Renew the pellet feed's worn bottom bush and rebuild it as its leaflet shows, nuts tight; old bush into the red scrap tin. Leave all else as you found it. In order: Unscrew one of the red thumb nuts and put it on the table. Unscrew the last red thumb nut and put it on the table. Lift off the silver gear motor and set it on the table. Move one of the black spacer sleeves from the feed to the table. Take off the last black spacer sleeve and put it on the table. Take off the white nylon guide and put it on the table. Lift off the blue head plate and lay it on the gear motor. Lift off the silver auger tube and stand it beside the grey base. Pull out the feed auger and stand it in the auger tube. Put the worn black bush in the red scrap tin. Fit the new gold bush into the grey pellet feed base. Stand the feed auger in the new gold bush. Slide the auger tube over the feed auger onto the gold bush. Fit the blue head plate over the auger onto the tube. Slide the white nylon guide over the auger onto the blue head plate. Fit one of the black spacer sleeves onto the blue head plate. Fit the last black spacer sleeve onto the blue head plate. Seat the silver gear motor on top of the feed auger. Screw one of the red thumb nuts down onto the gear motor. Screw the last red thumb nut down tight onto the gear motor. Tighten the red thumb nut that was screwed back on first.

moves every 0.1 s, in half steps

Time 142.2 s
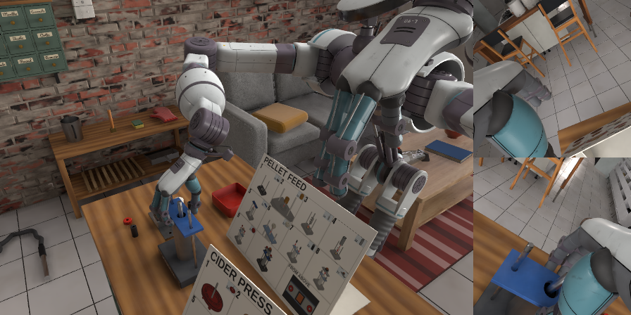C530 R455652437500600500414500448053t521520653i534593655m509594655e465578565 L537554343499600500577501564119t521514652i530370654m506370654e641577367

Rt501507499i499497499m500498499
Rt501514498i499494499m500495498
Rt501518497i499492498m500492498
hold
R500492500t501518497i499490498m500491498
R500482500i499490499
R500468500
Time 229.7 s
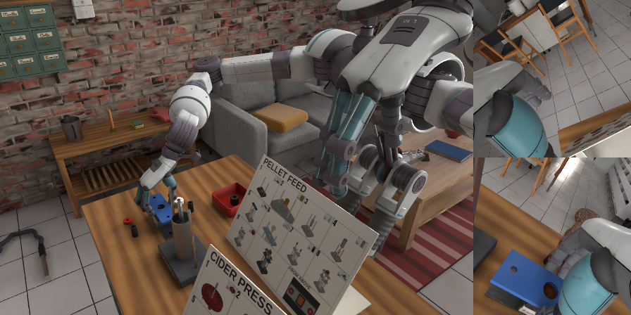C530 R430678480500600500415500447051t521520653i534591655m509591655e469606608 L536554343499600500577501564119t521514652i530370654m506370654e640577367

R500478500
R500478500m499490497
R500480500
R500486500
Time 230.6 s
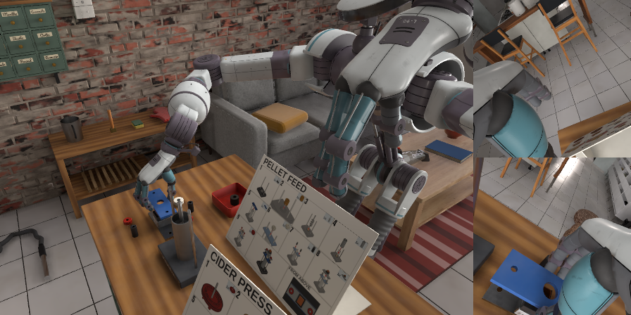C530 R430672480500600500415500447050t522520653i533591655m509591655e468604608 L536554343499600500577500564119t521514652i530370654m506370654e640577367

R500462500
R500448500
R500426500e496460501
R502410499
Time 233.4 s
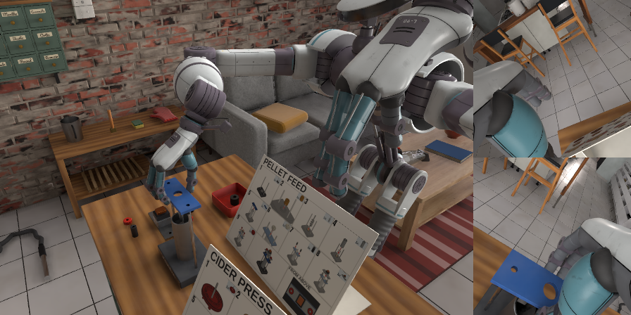C530 R455634437500600499416499446050t521520653i533591655m509591655e464585567 L536554343499600500577501564119t521514652i530370654m506370654e640577367

R502508499
R500510500
R500510500
R500510500
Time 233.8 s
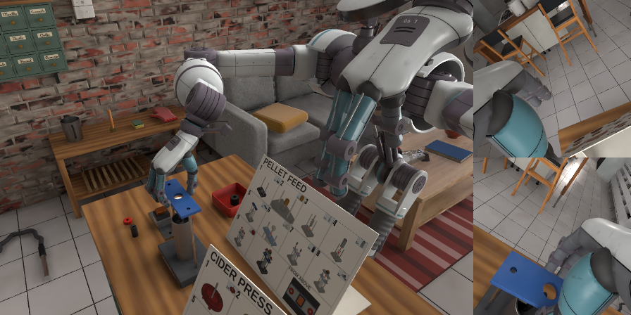C530 R455636437500600499416499446050t521520653i533591655m509591654e464586567 L537554343499600500577501564119t521514652i530370654m506370654e640577367

R500506500
hold
hold
R500500500
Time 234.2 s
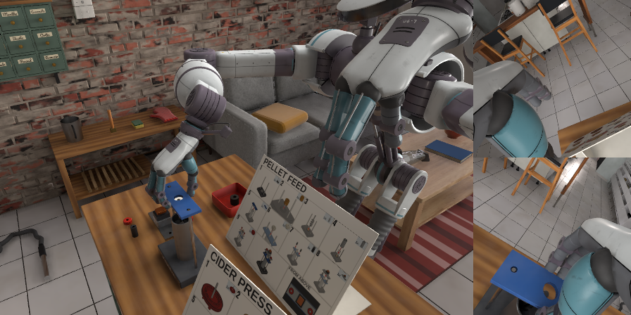C530 R455637437500600499416500446050t521520653i533591654m509591654e464587567 L536554343499600500577501564119t521514652i530370654m506370654e640577367

R498502501
R498506501
R500510500
R500512500
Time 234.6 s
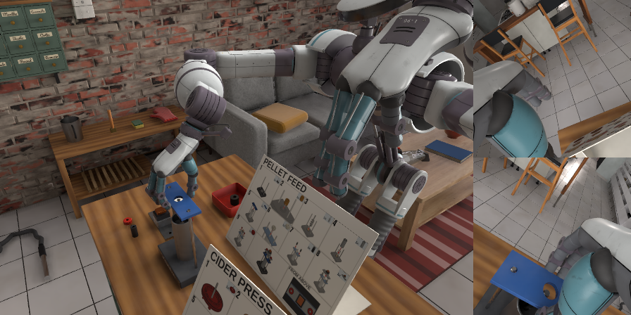C530 R455638437500600499416499446050t521520653i533591654m509591654e464588567 L537554343499600500577501564119t521514652i530370654m506370654e640577367

R500512500
R500514500
hold
hold
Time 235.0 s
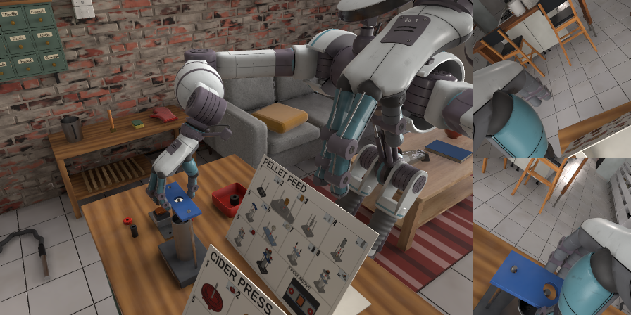C530 R455639437500600499416499446050t521520653i533591654m509591654e464588567 L537554344499600500577501564119t521514652i530370654m506370654e640577367

hold
R500502500
R500512500
R500528500
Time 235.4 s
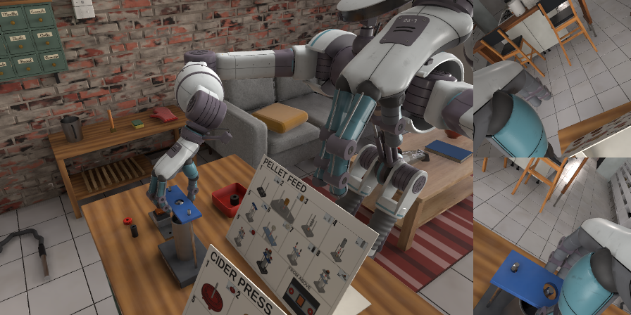C530 R455641437500600499416499446050t521520653i533591654m509590654e464589567 L537553344499600500577501564119t521514652i530370654m506370654e640577367

R499538498
R498538499
R498528501
R500520500
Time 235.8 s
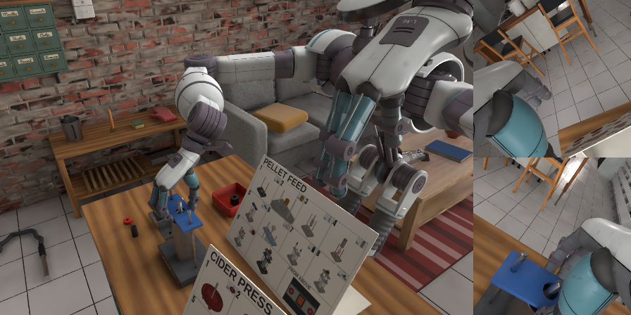C530 R455649437500600500416500446050t521519653i533591654m509590654e464593567 L536554343499600500577500564119t521514652i530370654m506370654e640577367

R500520500
R499518498
R498514501
R500506500
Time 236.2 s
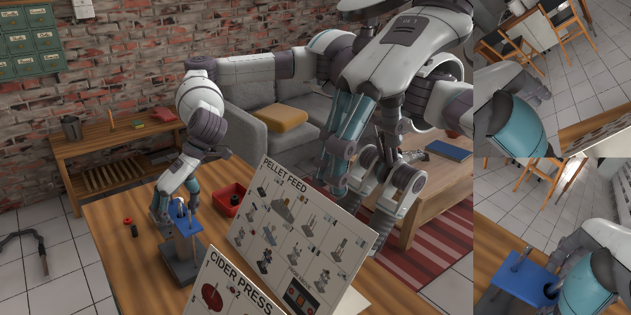C530 R455652437500600499416500446050t521519653i533591654m509590654e464595567 L537554343499600500577501564119t521514652i530370654m506370654e640577367

hold
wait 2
Rt500510499i500496500m500495499
Rt500501500i500500501m500499500
Rt500499500i500501500m500501500
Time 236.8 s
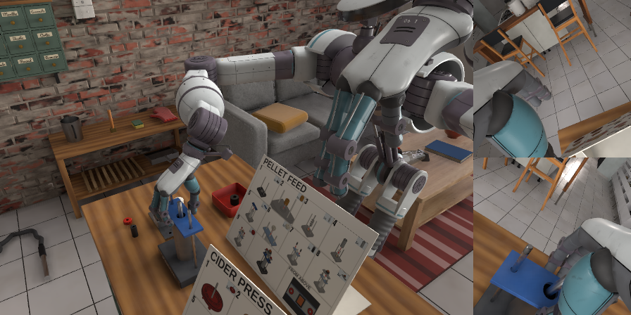C530 R455652437500600499416499446053t521518653i534592655m509591655e464595567 L537554343499600500577501564119t521514652i530370654m506370654e640577367

R500506500
Rt500499500i500501499m500501500
Ri500501500m500501500
Rt500496500i500505500m500506500
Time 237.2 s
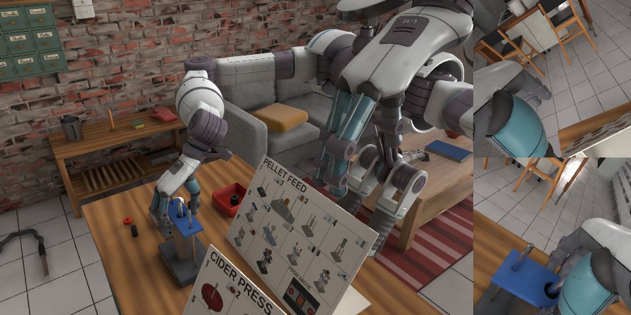C530 R455653437500600499416500446056t521517653i534593655m509593655e464595567 L537554343499600500577501564119t521514652i530370654m506370654e640577367

Rt500493500i500509500m500510500
Ri500509500m500510500
Rt500498500i500506500
Rt500501500m500502500
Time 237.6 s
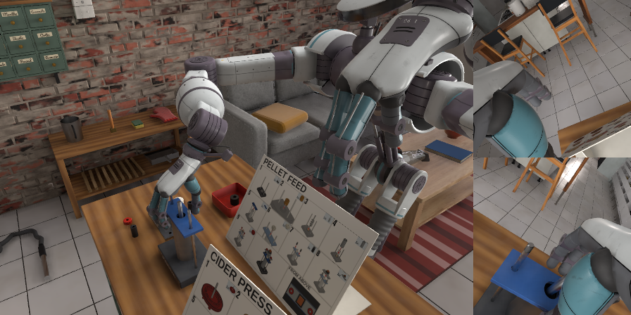C530 R455653437500600499416499446071t521511653i534603655m509603655e464595567 L537554343499600500577501564119t521514652i530370654m506370654e640577367

hold
R500494500
R500488500t500501500
R501482502
R505480505
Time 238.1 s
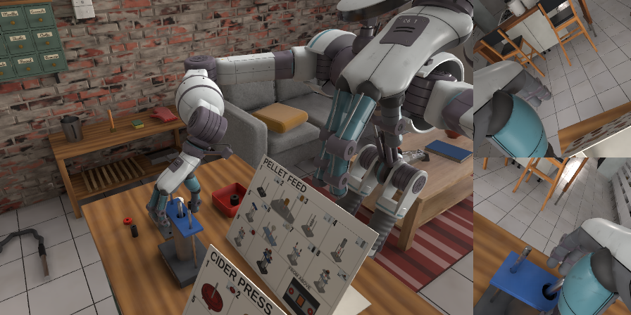C530 R455651437500600499416499446070t521512653i534603655m509603655e464594567 L537554343499600500577501564119t521514652i530370654m506370654e640577367

R504478515
R500480531
R482484549
R454488559
